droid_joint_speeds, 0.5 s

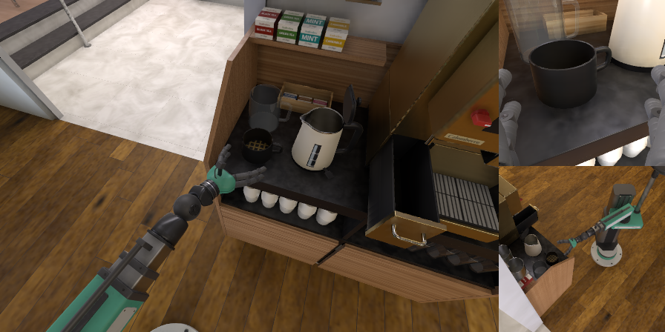R joints 57 26 43 148 14 -57, 451 -678 87, 42 -88 -21, -90 -43 0, 126, tips 19 -74 146, 18 74 147, -18 74 147, -18 -74 147. Torso joints 738. Camera 55 -499 703, 50 -25 -83, -44 -90 1

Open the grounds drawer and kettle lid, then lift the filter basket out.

done
